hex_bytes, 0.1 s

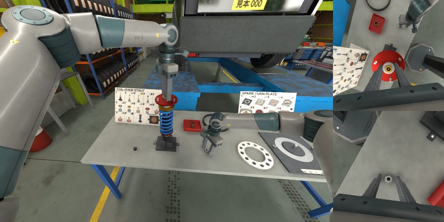R 267 647 445, -1 100 0, -35 0 94, 50. L -1 275 504, -1 100 0, 43 0 -90, 41. Base. Head 0 36. Camera 663, 0 59 81, 100 0 0

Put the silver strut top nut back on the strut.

7FD80580280480C800DF980080484A800800800C8B800800800800800
